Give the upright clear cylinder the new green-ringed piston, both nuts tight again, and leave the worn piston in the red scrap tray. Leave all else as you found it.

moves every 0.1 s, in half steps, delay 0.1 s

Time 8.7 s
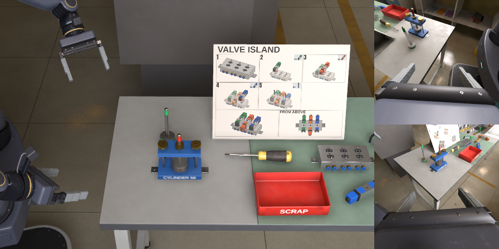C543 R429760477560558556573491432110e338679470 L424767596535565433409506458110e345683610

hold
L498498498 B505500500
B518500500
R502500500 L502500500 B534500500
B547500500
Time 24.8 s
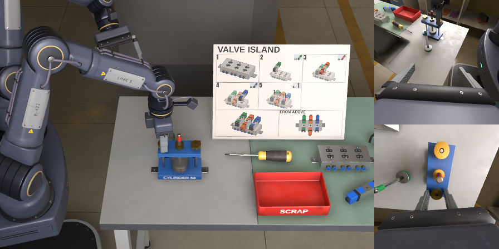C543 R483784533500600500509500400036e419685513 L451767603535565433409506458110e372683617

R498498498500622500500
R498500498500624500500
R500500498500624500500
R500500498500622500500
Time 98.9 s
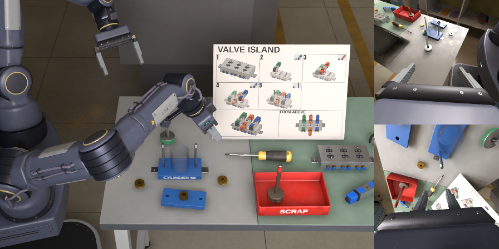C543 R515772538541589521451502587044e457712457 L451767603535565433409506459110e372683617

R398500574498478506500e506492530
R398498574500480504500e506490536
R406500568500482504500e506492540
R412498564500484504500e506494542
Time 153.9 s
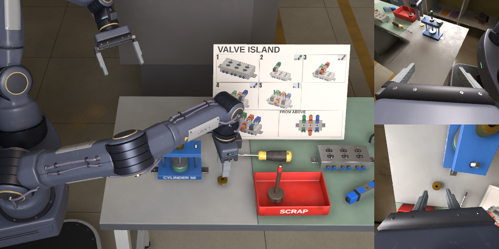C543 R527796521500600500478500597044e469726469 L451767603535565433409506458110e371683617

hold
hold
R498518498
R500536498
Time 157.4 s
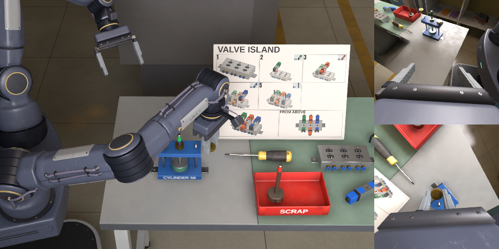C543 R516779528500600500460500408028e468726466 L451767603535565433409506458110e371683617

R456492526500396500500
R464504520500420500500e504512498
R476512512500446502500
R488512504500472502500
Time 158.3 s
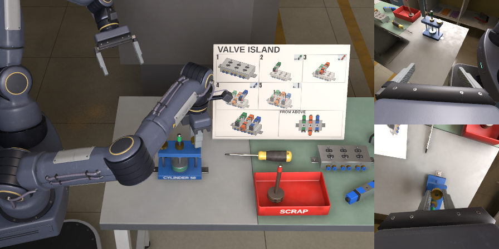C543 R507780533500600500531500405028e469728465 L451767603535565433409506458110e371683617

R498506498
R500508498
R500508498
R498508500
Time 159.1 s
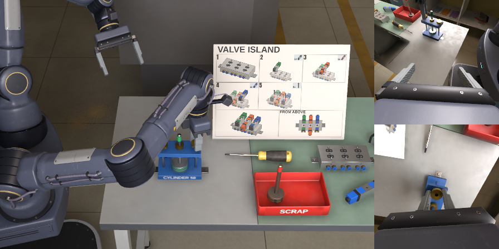C543 R507783533500600500531500405028e469729465 L451767603535565433409506458110e371683617

hold
R498502498500548500500
R498502498500598498500e496488502
R498502498500622498500
R498502498500622500500
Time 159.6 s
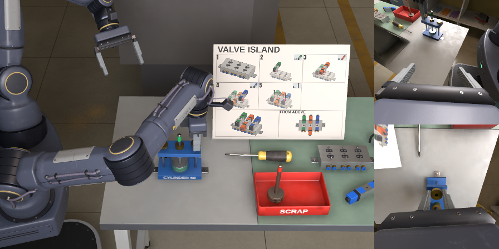C543 R507783533500600500499500400028e469727465 L451767603535565433409506458110e372683617

R498502498500626500500e494484506
R498502498500626500500
R498502498500626500500
R498502498500626500500e492480508
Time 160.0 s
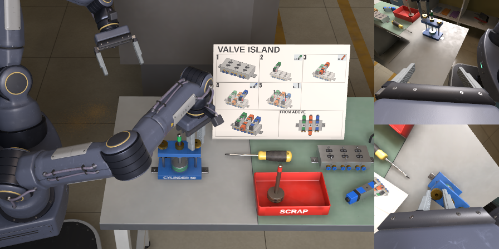C543 R507783533500600500423500436028e467723466 L451767603535565433409506458110e372683617

R498502498500626500500
R498502498500624500500
R498502498500622500500e492482508
R498502498500626500500
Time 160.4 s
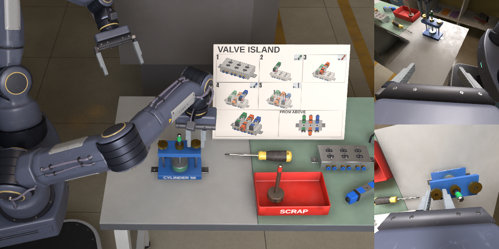C543 R507783533500600500402500519028e465718468 L451767603535565433409506458110e372683617

R498502498500624500500
R498502498500626500500e490482510
R498502498500626500500
R498502498500626500500
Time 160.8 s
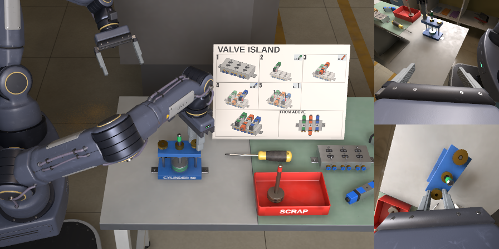C543 R507783533500600500453500588028e463714470 L451767603535565433409506458110e372683617

R498502498500624498500e488480512
R498502498500626498500
R498502498500622500500
R498502498500626500500
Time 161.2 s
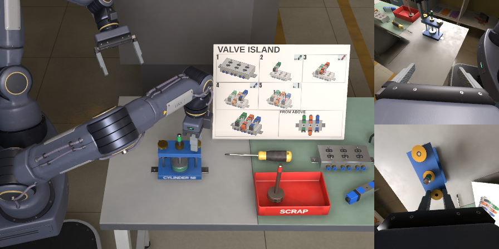C543 R507783533500600500538500592028e460710472 L451767603535565433409506458110e372683617

R498502498500626500500e490484516
R498502498500626500500
R498502498500626500500
R498502498500614498510e488486516
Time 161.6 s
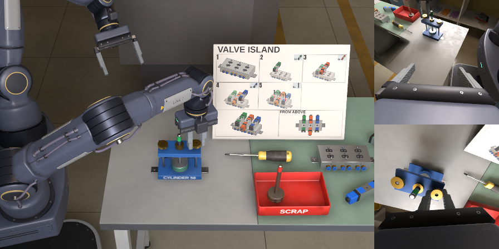C543 R507783533500600500596500528028e457706476 L451767603535565433409506458110e372683617

R498502498500574498509
R498502498500530500500
hold
hold
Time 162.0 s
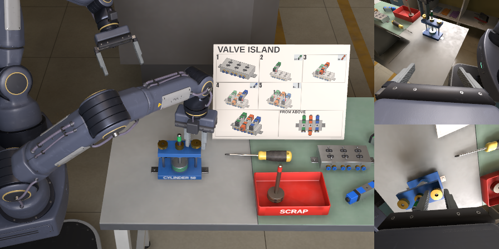C543 R507784533500600500596500473038e456704478 L451767603535565433409506458110e371683617

R498498500
hold
hold
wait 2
R498498500500450500500
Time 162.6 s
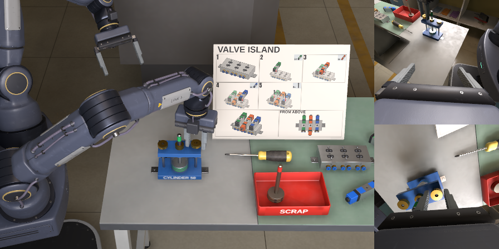C543 R507784533500600500596500473037e456704478 L451767603535565433409506458110e371683617

R498498498500402500500
R500498498500380500500e516520480
R498500498500378500500
R498500498500374500500
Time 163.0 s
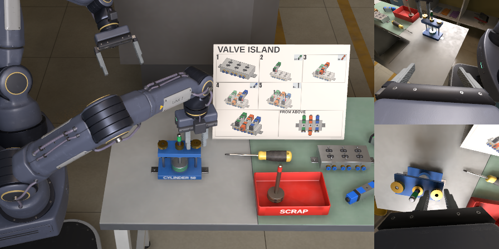C543 R507784533500600500592500538037e457706476 L451767603535565433409506459110e371683617

R498498498500376500500e514522484
R498498500500378500500
R500500498500378500500
R498498498500378500500e516524488
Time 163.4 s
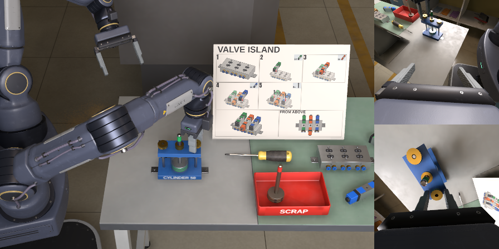C543 R507784533500600500518500598037e461710471 L451767603535565433409506458110e372683617

R498498498500376500500
R498498500500376500500
R498498500498378500500e514524492
R498498500498378500500
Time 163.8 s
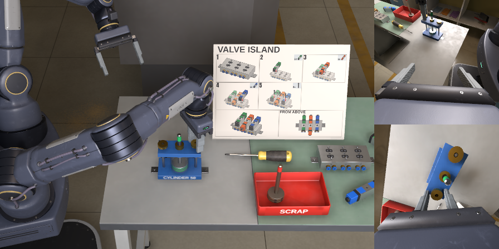C543 R507783533500600500444500583037e462714469 L451767603535565433409506458110e372683617

R498500498500376500500
R498498498500374500500e512526490
R498498498500376500500
R500498500500376500500
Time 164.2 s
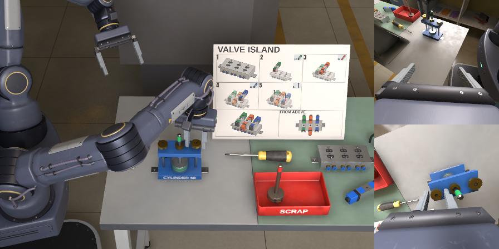C543 R507783533500600500400500499037e466720467 L451767603535565433409506458110e372683617

R500498500500376500500e510524494
R498498500500378500500
R498500498500376500500e510526494
R498498498500376500500
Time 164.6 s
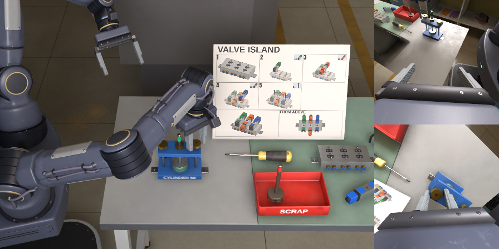C543 R507783533500600500429500430037e467723466 L451767603535565433409506458110e372683617

R498498498500374500500e510524496
R498498500500376498500
R498500500500386500463
R498498500500426500500e506514500
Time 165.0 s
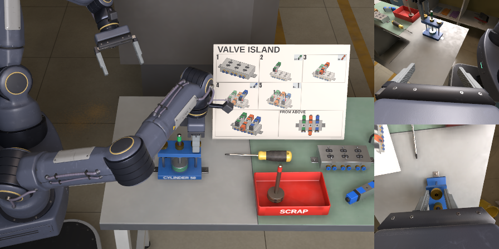C543 R507783533500600500510500401037e469728465 L451767603535565433409506459110e371683617

R498498500500472500500
R498500498
R498500498500508500500
R498500498500548500500
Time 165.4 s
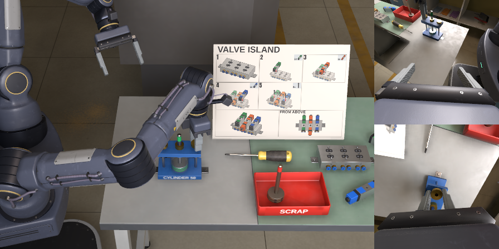C543 R507783533500600500531500405028e469729465 L451767603535565433409506458110e372683617

R498500498500594500500e494488502
R498500498500620500500
R498500498500624500500e494482504
R498500498500622500500
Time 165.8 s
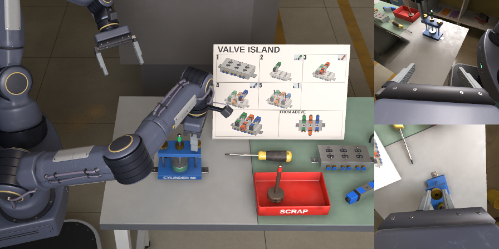C543 R507783533500600500466500406028e468727465 L451767603535565433409506458110e371683617

R498500498500622500500e494482506
R498500498500624500500
R498500498500626500500e492482508
R498500498500622500500
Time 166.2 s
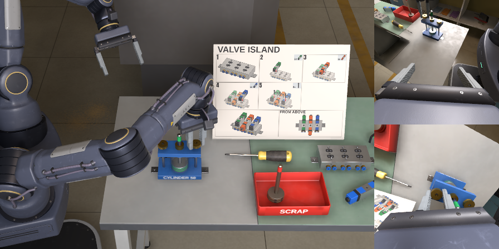C543 R507783533500600500406500466028e467722466 L451767603535565433409506458110e372683617

R498500498500624500500e492482508
R498500498500622500500
R498500498500624500500
R498500498500624500500e490480512
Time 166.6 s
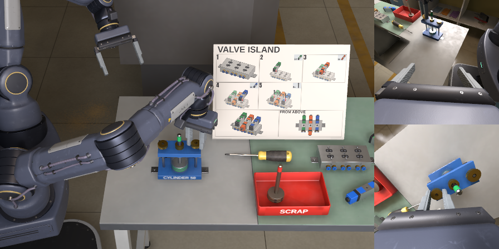C543 R507783533500600500414500551028e464718467 L451767603535565433409506459110e372683617

R498500498500622500500
R498500498500626500500
R498500498500626500500e492482514
R498500498500624500500
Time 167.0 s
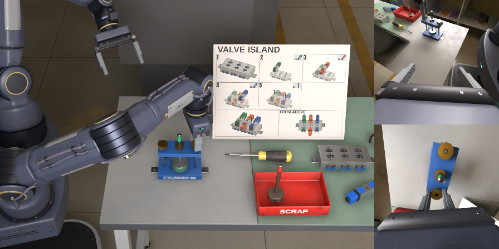C543 R507783533500600500485500599028e462713470 L451767603535565433409506459110e372683617

R498500498500622500500
R498500498500624500500e490482516
R498500498500622500500
R498500498500624500500
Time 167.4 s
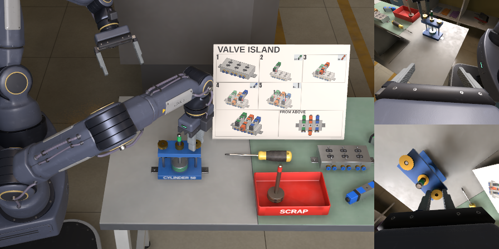C543 R507783533500600500575500566028e459708474 L451767603535565433409506458110e372683617

R498500498500624500500e488484518
R498500498500624500500
R498500498500614500510
R498500498500574500509
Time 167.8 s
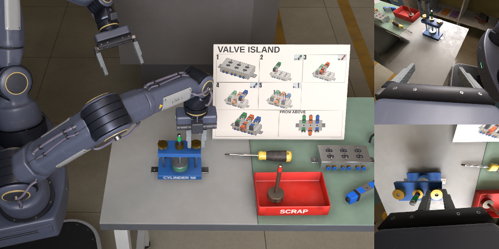C543 R507783533500600500599500486028e456704478 L451767603535565433409506458110e372683617

R498500498500528500500
hold
hold
hold
hold
